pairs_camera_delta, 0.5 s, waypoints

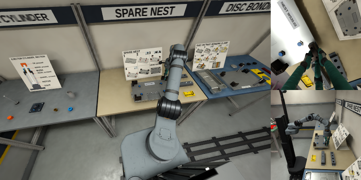R 307 -127 982, -1 62 79, -42 -72 56, 24. Base. Head -17 52. Camera 785, 0 -62 -78

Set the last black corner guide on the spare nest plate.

position x=-1 y=+8 z=+8 rotation rx=+0.0 ry=-0.6 rz=-0.7 grip=-24 | base forward=+0 left=+0 turn_left=+0.0
